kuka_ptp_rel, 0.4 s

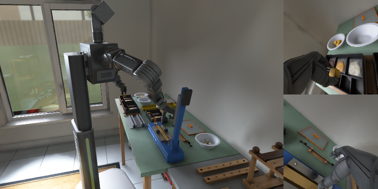R joints 17 87 -66 130 6 -55 100, 344 -358 143, 0 0 -100, 94 -34 0, 74, tips 13 -4 105, 20 83 106, 6 83 105, -9 34 55, -18 33 50. L joints 24 78 -72 117 8 -58 105, 376 387 98, 1 0 -100, -86 -52 -1, 15, tips 13 -20 105, 12 -57 105, 5 -37 59, -8 -34 52, -18 -34 47. Torso joints 866. Base. Camera -292 -1148 652, 47 83 -32, 87 -50 -2

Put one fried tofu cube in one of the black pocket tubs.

R: PTP_REL {A1 -0.03, A2 0.04, A3 -0.02, A4 0.03, A5 -0.07, A6 0.02, A7 0.07}
R: GRIP(74.4)
L: PTP_REL {A1 -1.18, A2 -1.05, A3 -0.40, A4 -1.10, A5 -1.92, A6 0.27, A7 1.32}
L: GRIP(0.2)
L: SET_thumb({thumb_x -1.6, thumb_y -0.6, thumb_z -0.2})
L: SET_ring({ring_x 0.1, ring_y -1.0, ring_z -0.9})
